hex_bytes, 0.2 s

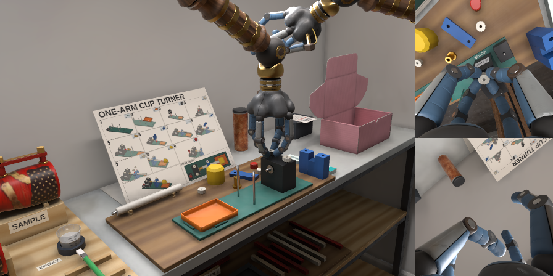R 196 126 1225, -66 58 47, -47 -82 34, 18, tips 0 34 122, 71 16 184, 0 72 179, -77 0 179. L 164 388 1019, 0 100 0, 63 0 78, 20, tips 0 19 178, 19 -1 178, 0 -20 178, -20 0 178. Base. Camera 515, -2 32 95, 100 5 0

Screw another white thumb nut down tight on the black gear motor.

800800800800800800E8C800800800800800800800800800800800800800800800800800800F9680083681C84C8088278007CB81D7BF7F4827800800800
